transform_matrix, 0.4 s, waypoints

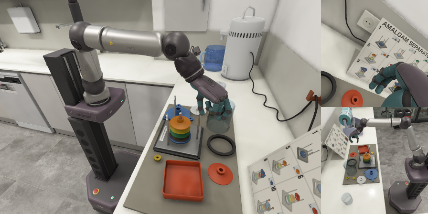R 694 -187 244, 3 -1 -100, 99 -15 3, 39, tips 15 19 124, 24 74 125, 7 74 125, -10 40 66, -21 40 59. Base. Camera 689 -626 567, -29 76 -57, 94 33 -5
matrix: 0.153 0.988 0.030 0.694 0.988 -0.153 -0.008 -0.187 -0.003 0.031 -1.000 0.244; gripper: 0.039; thumb: 0.015 0.019 0.124; index: 0.024 0.074 0.125; middle: 0.007 0.074 0.125; ring: -0.010 0.040 0.066; little: -0.021 0.040 0.059
base: 0.000 0.000 0.000

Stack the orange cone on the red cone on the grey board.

matrix: 0.326 0.945 0.024 0.600 0.945 -0.326 -0.010 -0.122 -0.001 0.026 -1.000 0.239; gripper: 0.040; thumb: 0.014 0.019 0.124; ring: -0.010 0.040 0.065; little: -0.021 0.039 0.059
